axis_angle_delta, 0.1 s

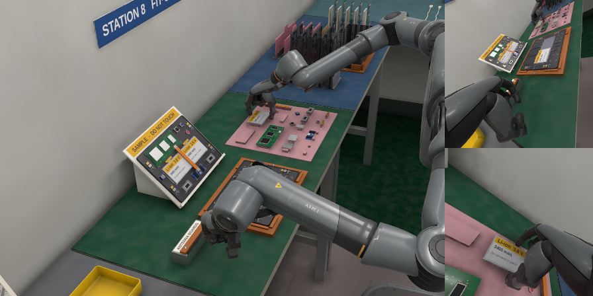R 629 -288 18, 1 -1 -100, 97 -24 1, 40, tips 17 8 123, 27 85 125, 6 44 75, -13 40 67. L 501 428 76, 0 -1 -100, -70 71 0, 9, tips 17 -28 107, 26 -64 109, 6 -44 74, -13 -40 66. Base. Camera 184 1219 869, 31 -79 -53, -94 -34 -5

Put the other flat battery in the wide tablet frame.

right position: 0.0 0.0 0.0; gripper: 3.4; thumb: 0.0 0.4 0.0; index: -0.1 -0.5 0.0; middle: 0.0 0.0 -0.1; ring: 0.0 0.1 -0.1
left position: 0.0 0.0 0.0; gripper: 1.0; thumb: 0.0 0.0 0.0; index: 0.0 0.0 0.0; middle: 0.0 0.0 0.0; ring: 0.0 0.0 0.0
base: 0.0 0.0 0.0
